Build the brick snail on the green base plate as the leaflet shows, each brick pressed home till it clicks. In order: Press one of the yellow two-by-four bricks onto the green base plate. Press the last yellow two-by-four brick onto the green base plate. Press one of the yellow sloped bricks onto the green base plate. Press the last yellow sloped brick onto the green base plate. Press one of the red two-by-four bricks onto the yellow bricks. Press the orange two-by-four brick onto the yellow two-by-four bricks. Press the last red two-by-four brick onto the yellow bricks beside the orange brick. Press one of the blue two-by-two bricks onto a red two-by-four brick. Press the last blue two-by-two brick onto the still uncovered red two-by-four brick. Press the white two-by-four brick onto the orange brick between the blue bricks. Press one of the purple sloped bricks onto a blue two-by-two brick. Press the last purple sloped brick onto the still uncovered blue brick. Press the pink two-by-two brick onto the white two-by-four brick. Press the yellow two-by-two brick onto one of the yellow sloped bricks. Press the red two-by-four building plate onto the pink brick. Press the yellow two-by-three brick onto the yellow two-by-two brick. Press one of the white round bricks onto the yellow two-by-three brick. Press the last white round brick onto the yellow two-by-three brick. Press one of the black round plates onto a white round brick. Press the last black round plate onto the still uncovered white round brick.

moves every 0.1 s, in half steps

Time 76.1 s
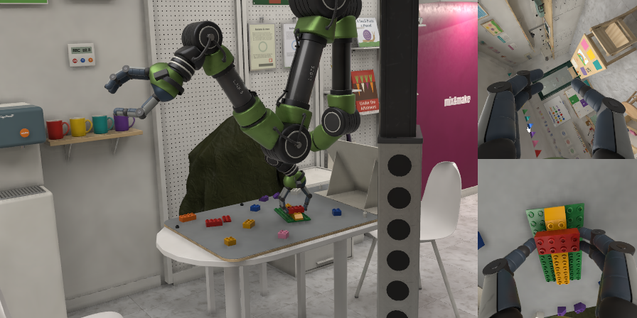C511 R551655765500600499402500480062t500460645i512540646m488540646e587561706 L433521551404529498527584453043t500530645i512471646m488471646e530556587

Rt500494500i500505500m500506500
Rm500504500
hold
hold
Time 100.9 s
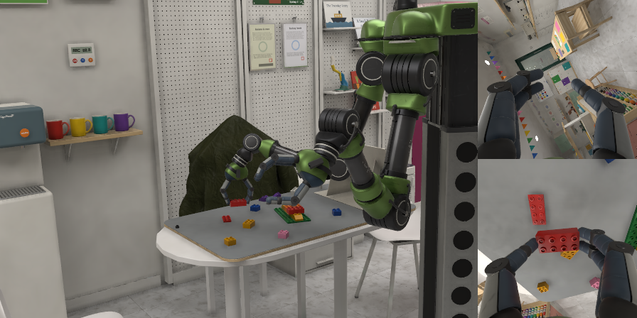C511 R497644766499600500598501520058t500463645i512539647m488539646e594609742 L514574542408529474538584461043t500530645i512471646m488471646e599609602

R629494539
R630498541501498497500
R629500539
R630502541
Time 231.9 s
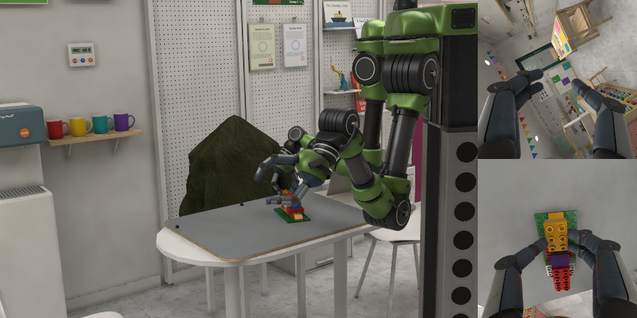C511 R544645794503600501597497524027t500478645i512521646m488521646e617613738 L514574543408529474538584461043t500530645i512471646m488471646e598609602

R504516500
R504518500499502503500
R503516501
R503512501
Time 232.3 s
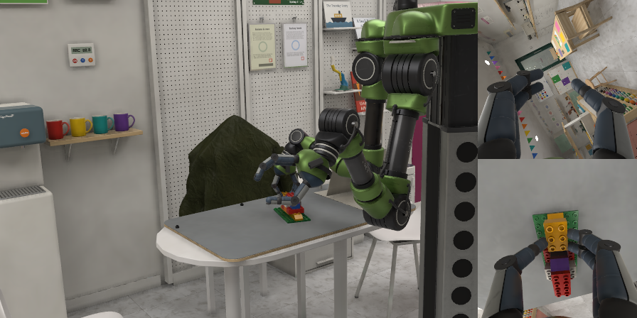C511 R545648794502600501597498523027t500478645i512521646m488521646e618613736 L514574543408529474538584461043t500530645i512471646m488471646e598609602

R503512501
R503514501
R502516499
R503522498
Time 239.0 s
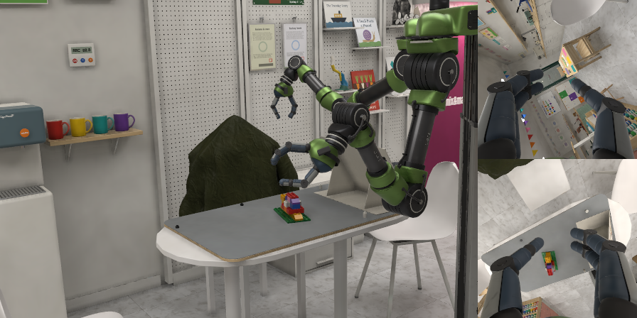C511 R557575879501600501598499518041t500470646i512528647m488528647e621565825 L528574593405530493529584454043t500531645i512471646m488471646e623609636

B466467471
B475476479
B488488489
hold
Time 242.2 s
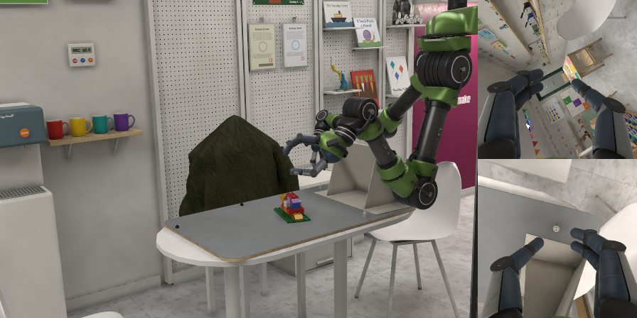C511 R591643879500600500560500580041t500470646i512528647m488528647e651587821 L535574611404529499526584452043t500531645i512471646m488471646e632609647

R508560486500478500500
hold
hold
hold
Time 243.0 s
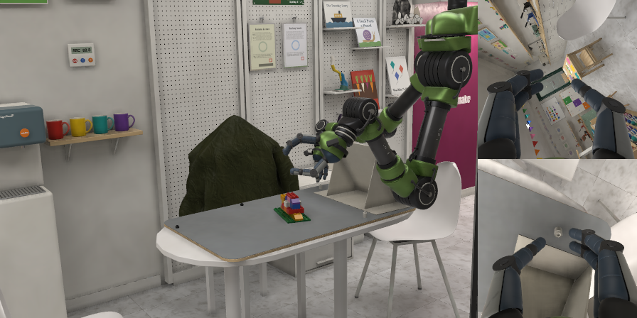C511 R592653877500600500552500585034t500474646i512525647m488525647e650586821 L535574611404529499526584452043t500531645i512471646m488471646e632609647

R501526497t500502500i500499500m500499500
R502524499t500505498i500497499m500497499
R502522499t500502500i500497500m500497500
R502522499t500505498i500497499m500496499
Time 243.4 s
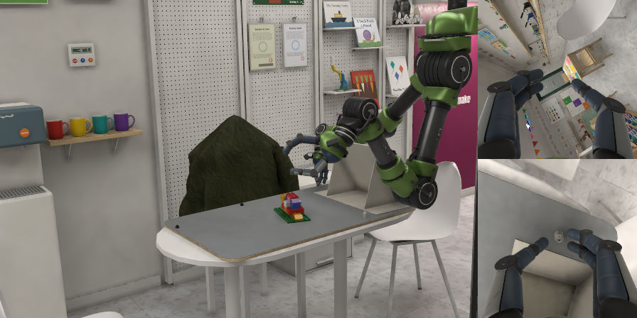C511 R592658876500600500553500585027t500478645i512522646m488522646e650586822 L535574611404529499526584452043t500531645i512471646m488471646e632609647

R503520498t500509497i500494498m500493498
R502514499t500499500i500501500m500501500
Rt500501500i500498500m500499500
Rt500495502i500502501m500503501
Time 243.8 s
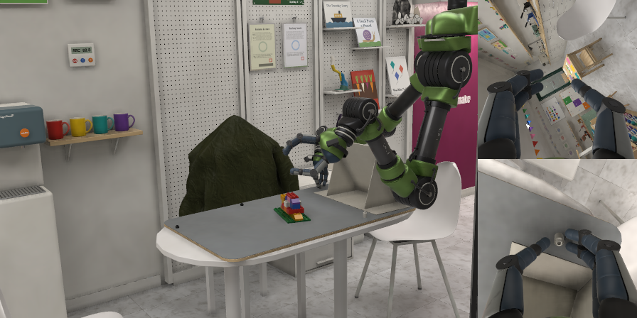C511 R592660877500600500553500585023t500480644i512520646m488520646e650586822 L535574611404529499526584452043t500531645i512471646m488471646e632609647

Ri500501501
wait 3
Rt500503500i500496500m500497500
Rt500504500m500496500
Ri500495500
Rt500504500i500495500m500496500
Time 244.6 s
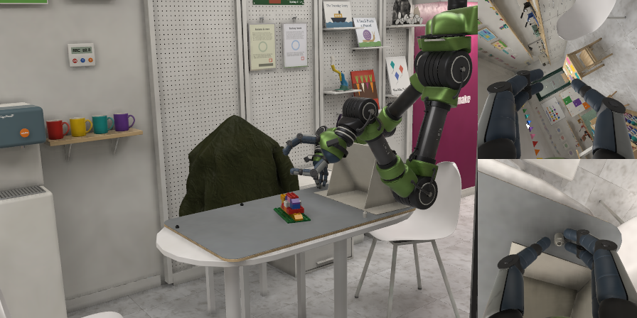C511 R592660876500600500553500585019t500482645i512518646m488518646e650586822 L535574611404529499526584452043t500531645i512471646m488471646e632609647

Rt500504500i500495500m500496500
Rt500504500i500495500
Rt500504500i500495500m500496500
Rt500504500i500495500m500496500
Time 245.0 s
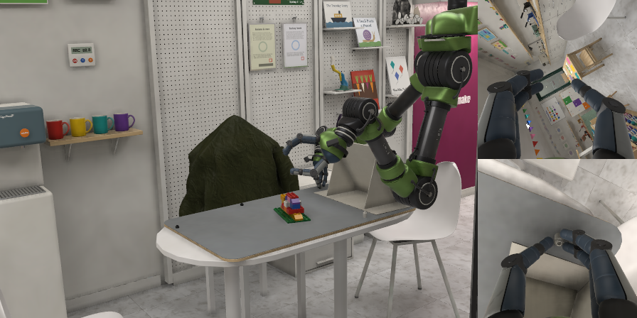C511 R592660876500600500553500585010t500486645i512512647m488514646e650586822 L535574611404529499526584452043t500531645i512471646m488471646e632609647

Rt500504500i500495500
Rt500499500i500499500m500501500
Rt500503499i500498499m500498499
Rt500506497i500496497m500496498
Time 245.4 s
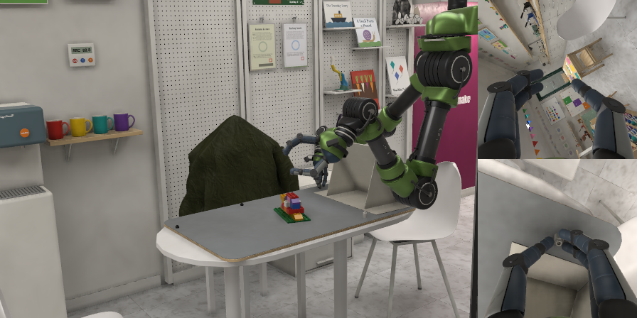C511 R592660876500600500553500585008t500486645i512510647m488513646e650586822 L535574611404529499526584452043t500531645i512471646m488471646e632609647

R502496499t500504498i500497498m500497499
R502476503t500504499m500497499
R502450511i500498500m500496499
R501426525500502500500
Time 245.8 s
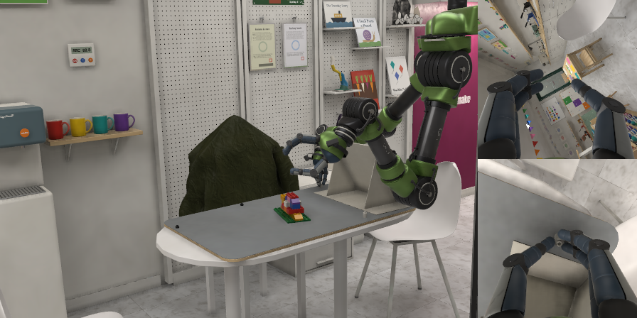C511 R592657877500600500553500585006t500488645i512509646m488513646e650586822 L535574611404529499526584452043t500531645i512471646m488471646e632609647

R502412541500506500500
R503410559500508500500t500504498i500497499
R503412571499510498500
R504418580499510498500m500495499
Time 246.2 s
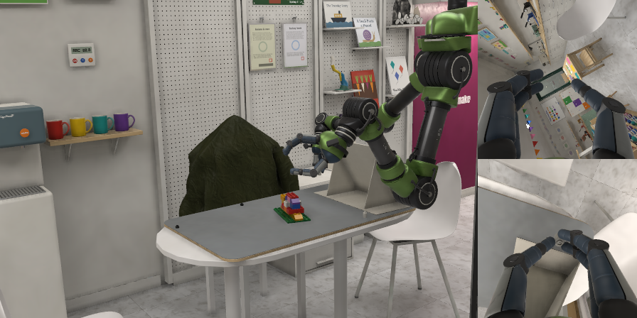C511 R592643886500600500556500583006t500488645i512509646m488513646e649580828 L535574611404529499526584452043t500531645i512471646m488471646e632609647

R504422584499508498500i500496499
R503430578500508500500t500504499
R502440564m500495498
R503460540500504500500
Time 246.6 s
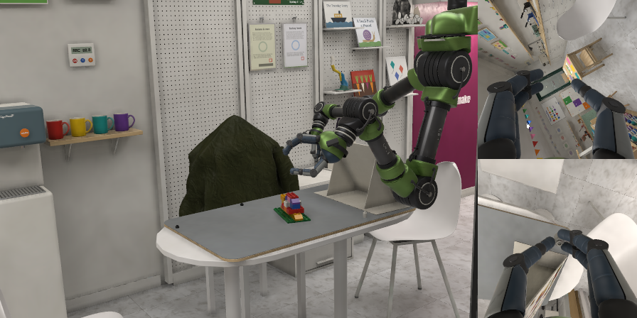C511 R592632899501600500560500580006t500488645i512509647m488512647e646563839 L535574612404529499526584452043t500531645i512471646m488471646e632609647

Rt500505498
R503490505
hold
Rt500506498
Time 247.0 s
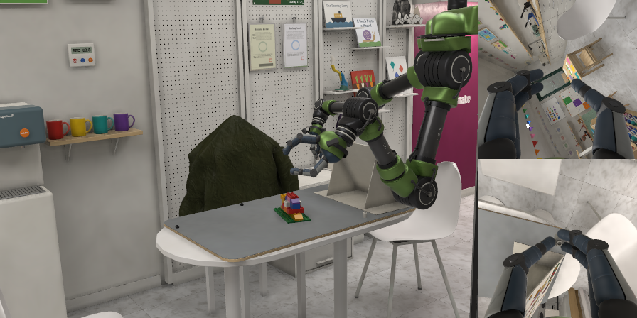C511 R592630902501600499560500580005t500488645i512509647m488512646e645557842 L535574612404529499526584452043t500531645i512471646m488471646e632609647

Rm500495498
hold
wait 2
R503496493
hold
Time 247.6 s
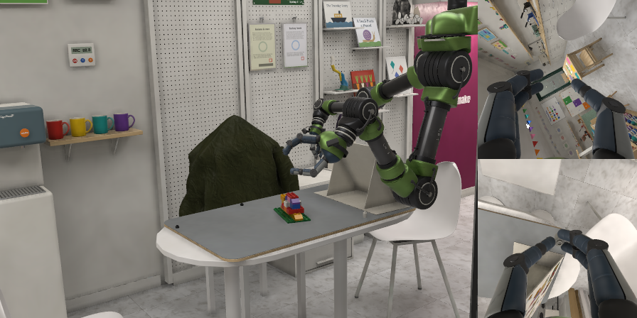C511 R592630902501600500560500580005t500488645i512509647m488512646e645557842 L535574612404529499526584452043t500531645i512471646m488471646e632609647

hold
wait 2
R502498496
hold
B501501499
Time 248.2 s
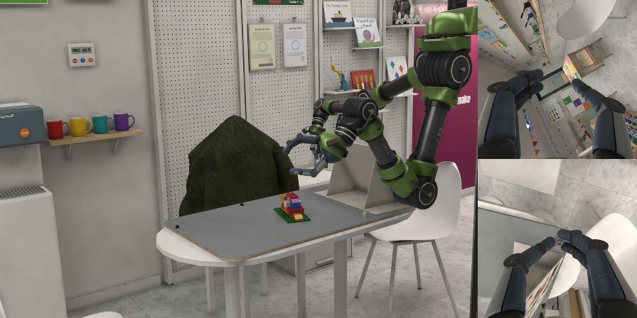C511 R592630901501600500560500580005t500488645i512509647m488512646e645558842 L535574612404529499526584452043t500531645i512471646m488471646e632609647

B503505497
B507511495
B511518492
B515523489
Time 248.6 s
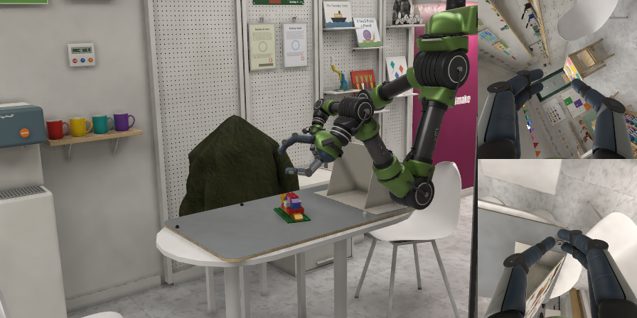C511 R592630900500600499562500579005t500488645i512509647m488512646e643558839 L530573611404529500525584452043t500531645i512471646m488471646e627609645

B519529486
B522534483
B525538481
B528542479
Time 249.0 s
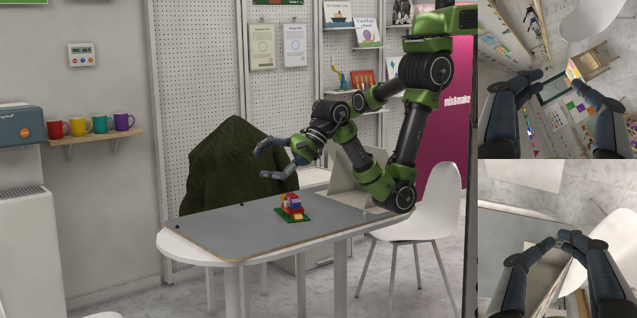C511 R588630893501600499565500576005t500488645i512509647m488512646e637558830 L512574608405529505523584451043t500531645i512471646m488471646e611609637

B531546477
B533550475
B535553473
B537555472
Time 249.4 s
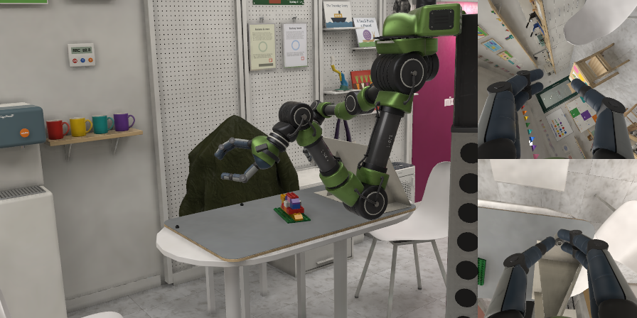C511 R582630884500600499571500570005t500488645i512509647m488512646e626558817 L485574605405529512519584449043t500531645i512471646m488471646e585609627

B538557471
B539559471
B540560470
B541560470
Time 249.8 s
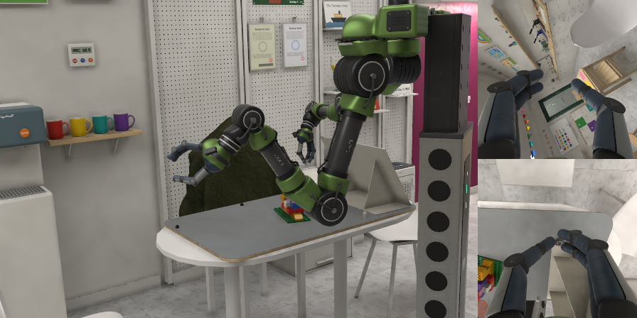C511 R574629874500600499577500564005t500488645i512509647m488512646e612558804 L452574605407529521515584448043t500531645i512471646m488471646e555609617

B540559470
B539558470
B538557471
B537555472
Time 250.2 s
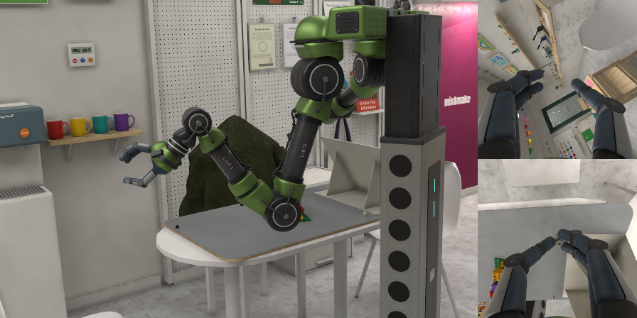C511 R565629864500600499582500557005t500488645i512509647m488512646e597558791 L419574608409529529510584447043t500531645i512471646m488471646e523609611

B535553474
B533550475
B530546477
B528542479
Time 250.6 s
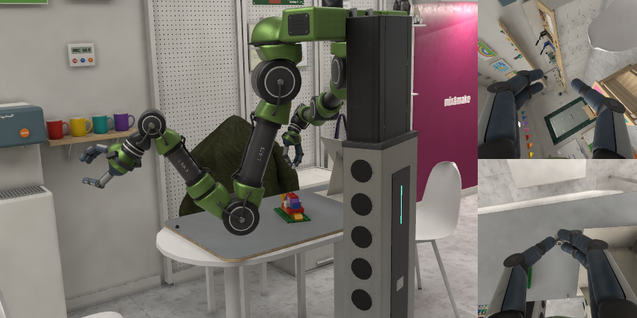C511 R557629857501600499587500550005t500488645i512509647m488512646e583558781 L392574612412529536506584446043t500531645i512471646m488471646e495609607

B525537481
B521532484
B517528487
B514523489
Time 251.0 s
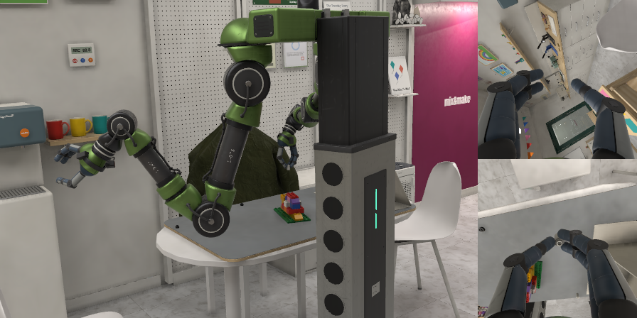C511 R551630852501600499589500546005t500488645i512509647m488512646e573559775 L374574616413529540503584446043t500531645i512471646m488471646e477609606

B511517491
B507510494
B503504498
hold
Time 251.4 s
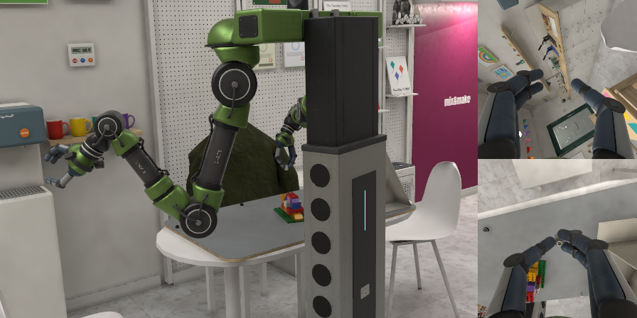C511 R549629851501600499590500544005t500488645i512509647m488512646e570559774 L367574618414529542502584446043t500531645i512471646m488471646e471609606

hold
hold
hold
hold
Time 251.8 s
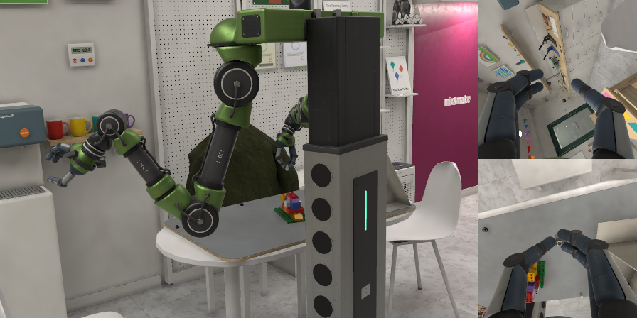C511 R550630851500600499590500544005t500488645i512509647m488512646e570558774 L368573618414529542502584446043t500531645i512471646m488471646e471609606

hold
Rt500505498i500496498m500494497
hold
hold
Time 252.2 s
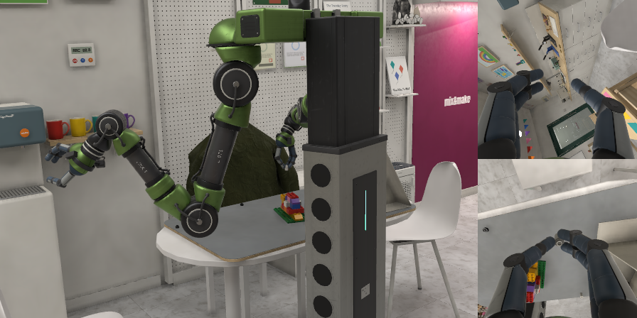C511 R550630851500600499590500544005t500488645i512509646m488512646e570558774 L368574618414529542502584446043t500531645i512471646m488471646e471609606

hold
R498488480500504500500
R495478465500508500500
R491472447500512500500
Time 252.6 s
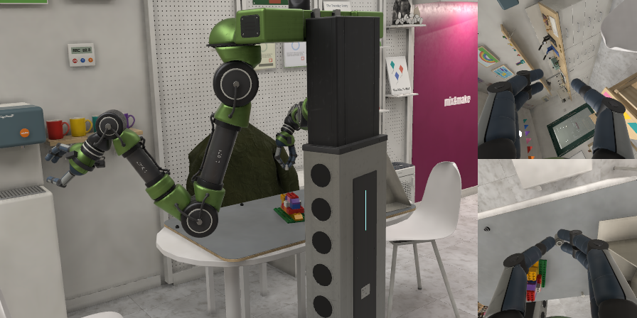C511 R549628849500600499591500542005t500488645i512509646m488512646e570564771 L368574618414529542502584446043t500531645i512471646m488471646e471609606

R487474421500516500500
R482480396500520500500
R478486375503524501500
R477490362504528502500
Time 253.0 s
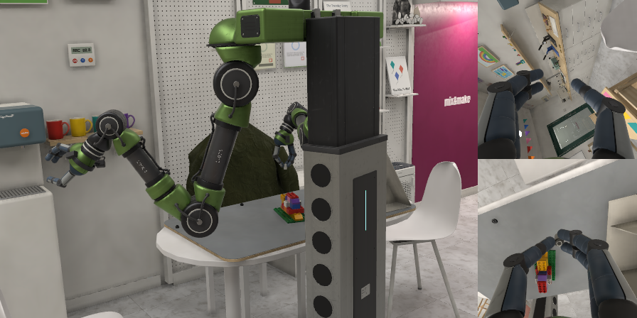C511 R547625835500600500594500533005t500488645i512509646m488512646e570585756 L368574618414529542502584446043t500531645i512471646m488471646e471609606

R477500355501528502500
R476512353498526501500
R477534362497524499500
R478556375497524499500
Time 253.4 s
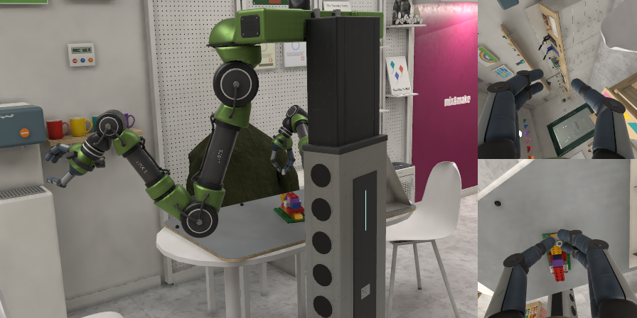C511 R543627812500600501598500518005t500488645i512509646m488512646e569601734 L368574618414529542502584446043t500531645i512471646m488471646e471609606

R484574404497524499500
R489582436498520501500
R495564465498514501500
R500538484
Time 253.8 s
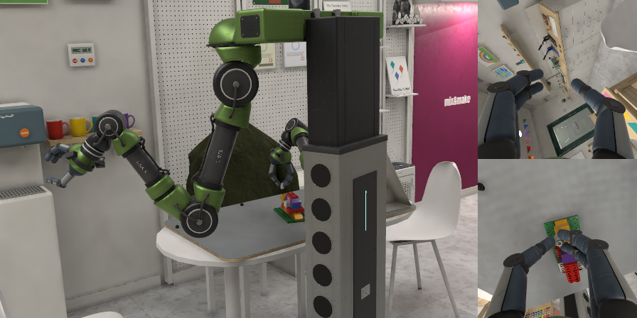C511 R541639799500600500600500507005t500488645i512509646m488512646e570608719 L368574618414529542502584446043t500531645i512471646m488471646e471609606

hold
hold
hold
hold
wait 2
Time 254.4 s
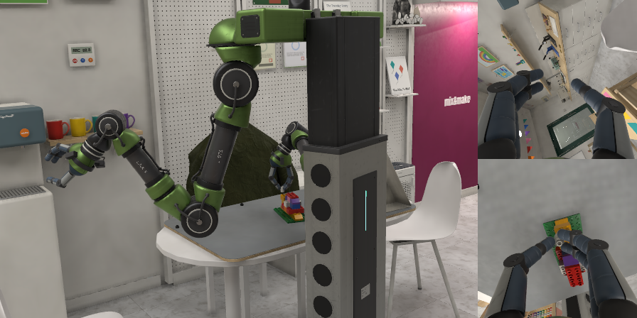C511 R541641799500600500600500505005t500488645i512509646m488512646e570608718 L368574618414529542502584446043t500531645i512471646m488471646e471609606

R503500501
hold
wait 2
R504504502
R505508504
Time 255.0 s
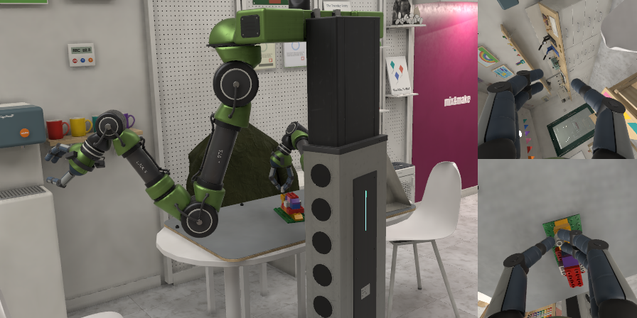C511 R541641799500600500600500505005t500488645i512509646m488512646e570608718 L368574618414529542502584446043t500531645i512471646m488471646e471609606

R505508504
hold
hold
R502500499
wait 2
R502502499502500499500
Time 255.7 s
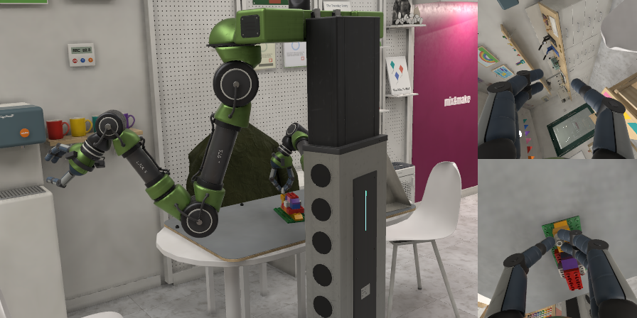C511 R541642800500600500600500505005t500488645i512509646m488512646e570608718 L368574618414529542502584446043t500531645i512471646m488471646e471609606

R502504499
R499506498
R499508498
R501510497
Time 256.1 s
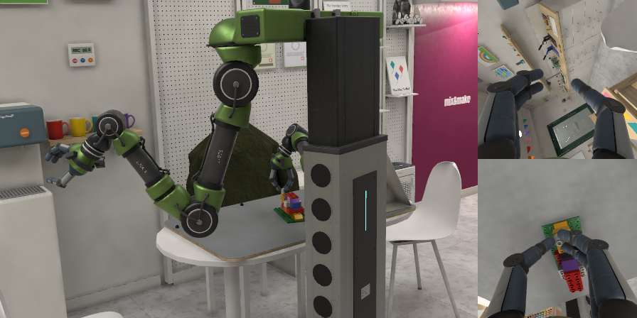C511 R541643800501600501600499505005t500488645i512509646m488512646e570608718 L368574618414529542502584446043t500531645i512471646m488471646e471609606

R502514496
R502518496
R502522496500500500500
R502520496
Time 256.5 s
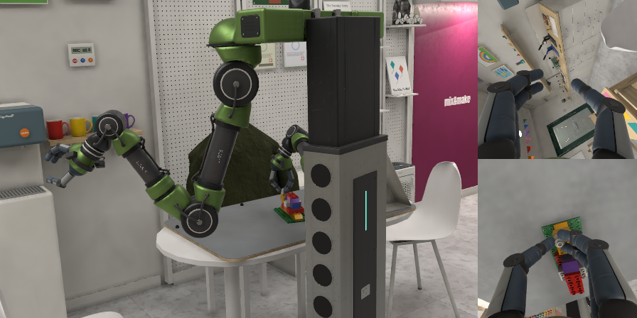C511 R541644800501600501600499505004t500489645i512508646m488512645e571608717 L368574618414529542502584446043t500531645i512471646m488471646e471609606

hold
R501506497m500496500
R501500497
R501498497
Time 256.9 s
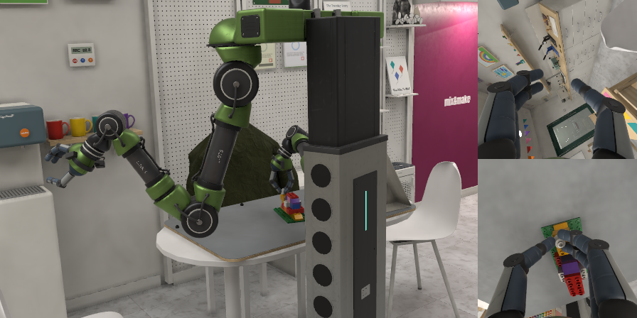C511 R541645800501600501600499505004t500489644i512509646m488512646e571609717 L368574618414529542502584446043t500531645i512471646m488471646e471609606

Ri500497499m500494498
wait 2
Rt500502499i500498499m500497499
R502500499t500501500i500500501m500500501
Rt500499500i500502500m500502500
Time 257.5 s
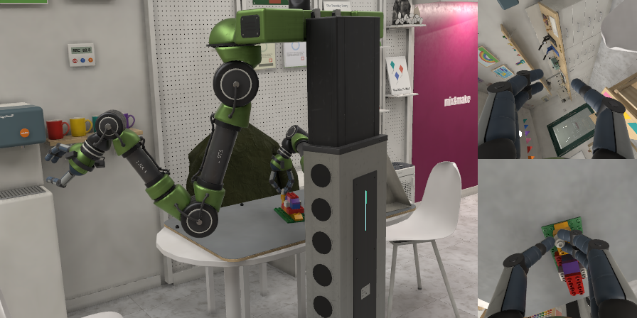C511 R541645800501600501600499505005t500488645i512509646m488512646e571609717 L368574618414529542502584446043t500531645i512471646m488471646e471609606

Rt500497500i500503500m500503500
Rt500496500i500505500m500504500
Rt500492500i500510500m500507500
Ri500511500m500508500
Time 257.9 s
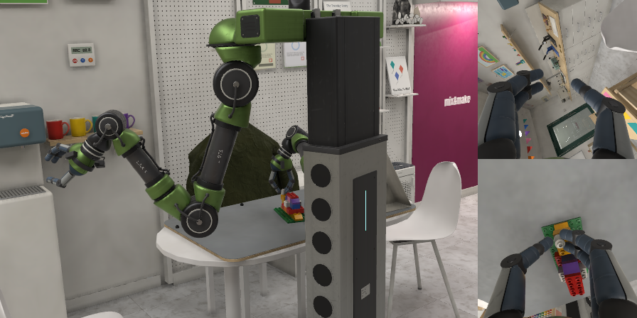C511 R541645800501600501600499505014t500484645i512513646m488516646e571609717 L368574618414529542502584446043t500531645i512471646m488471646e471609606

Ri500507500m500504500
Rm500501500
hold
R502492499
R502480499
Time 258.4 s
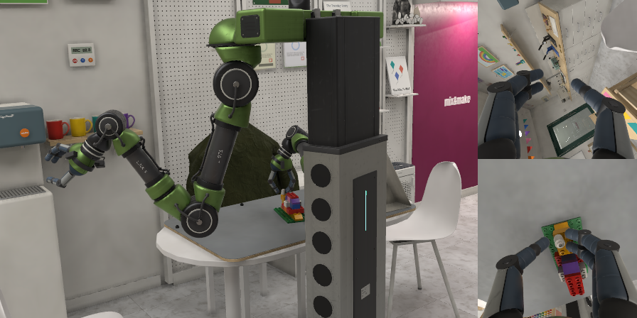C511 R541645800501600501600499505024t500479645i512520646m488520646e571609717 L368574618414529542502584446043t500531645i512471646m488471646e471609606

R500468500
R500462500498500501500
R513468499
R537478499
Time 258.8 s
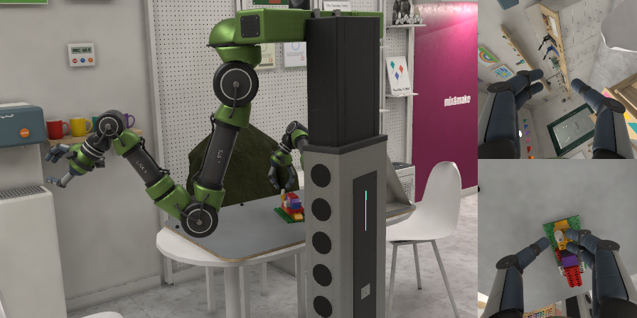C511 R541640800500600500600500505024t500479645i512520646m488520646e570608719 L368574618414529542502584446043t500531645i512471646m488471646e471609606

R544492499
R535504500
R518512499
R506514499
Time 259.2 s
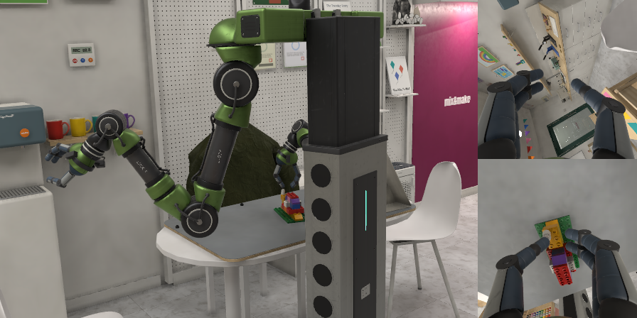C511 R547639800500600500600500505024t500479645i512520646m488520646e572608718 L368574618414529542502584446043t500531645i512471646m488471646e471609606

R502514499
R502514496t500499501
R502514496
hold
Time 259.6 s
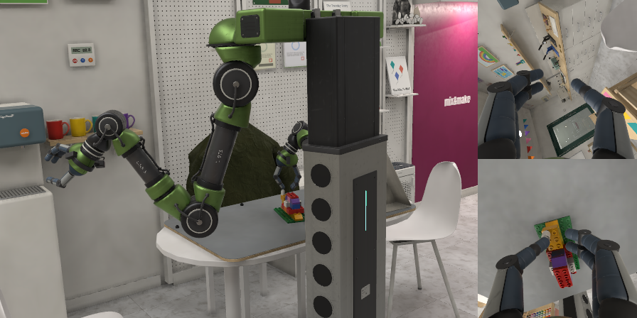C511 R547641800500600501600500505024t500479645i512520646m488520646e572608718 L368574618414529542502584446043t500531645i512471646m488471646e471609606

R503504498t500499501
R503492498
R503486501
hold
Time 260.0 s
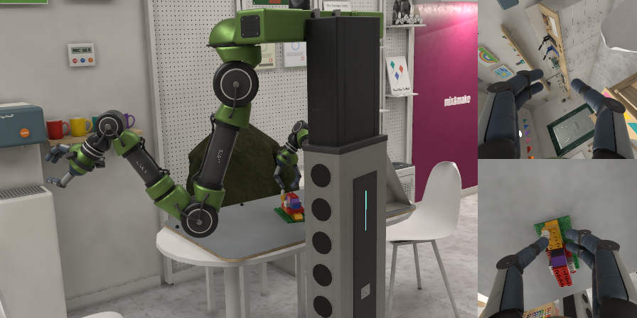C511 R547640800500600500600500505025t500478646i512520646m488520646e572608718 L368574618414529542502584446043t500531645i512471646m488471646e471609606

hold
Rt500501500
hold
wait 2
R502498499
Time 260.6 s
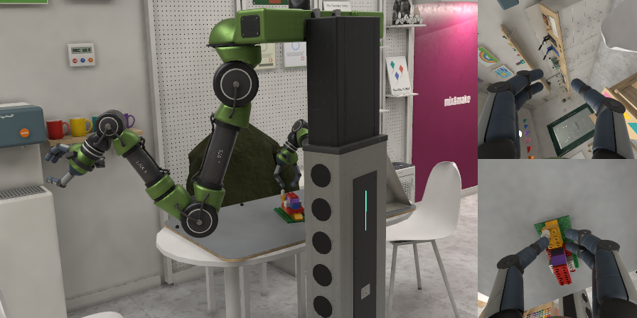C511 R547639800500600500600500505024t500479646i512520646m488520646e572608719 L368574618414529542502584446043t500531645i512471646m488471646e471609606

R502492499
R502486499
R502480499
R502478499
